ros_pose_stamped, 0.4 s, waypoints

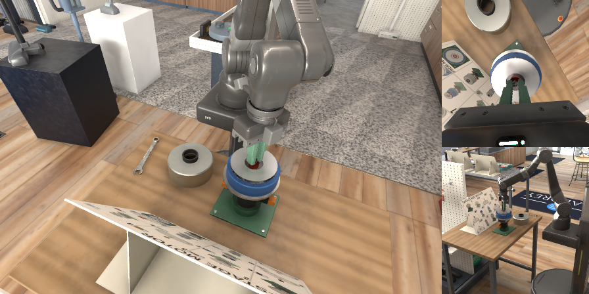R 479 206 200, 0 -1 -100, -85 52 0, 12. Base. Camera 884 291 614, -67 -28 -69, -42 91 4
pose: {position: {x: 0.4788, y: 0.2063, z: 0.1998}, orientation: {x: 0.488, y: -0.873, z: 0.002, w: 0.001}}
gripper: {position: 0.0118}
base: {forward: 0.0000, left: 0.0000, turn_left: 0.000}

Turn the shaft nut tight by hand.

pose: {position: {x: 0.4796, y: 0.2073, z: 0.1996}, orientation: {x: 0.386, y: -0.923, z: 0.002, w: 0.000}}
gripper: {position: 0.0268}
base: {forward: 0.0000, left: 0.0001, turn_left: 0.000}
